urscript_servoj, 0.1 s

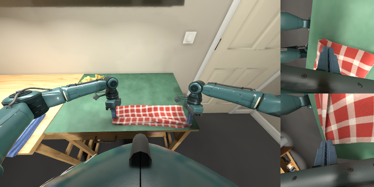R joints 72 52 -94 92 94 -91 -50, 383 -283 816, -41 0 -91, 91 0 -41, 2. L joints 69 32 -87 82 91 -95 -39, 419 158 817, -41 1 -91, 91 1 -41, 1. Torso joints 390. Base. Head 0 45. Camera 110 0 1320, 71 0 -71, 0 -100 0
servoj([1.2568, 0.9111, -1.6384, 1.6131, 1.6401, -1.5828, -0.8677]) # right
rq_move(251) # right
servoj([1.2041, 0.5515, -1.5205, 1.4364, 1.5963, -1.6630, -0.6759]) # left
rq_move(252) # left
set_torso([0.390])
set_base([0.000, 0.000, 0.0000])
set_head([0.0011, 0.7868])

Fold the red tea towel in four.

servoj([1.2671, 0.9701, -1.6283, 1.7206, 1.5797, -1.5280, -0.8184]) # right
rq_move(255) # right
servoj([1.2246, 0.6085, -1.5246, 1.5583, 1.5550, -1.6110, -0.6176]) # left
rq_move(255) # left
set_head([0.0022, 0.7861])
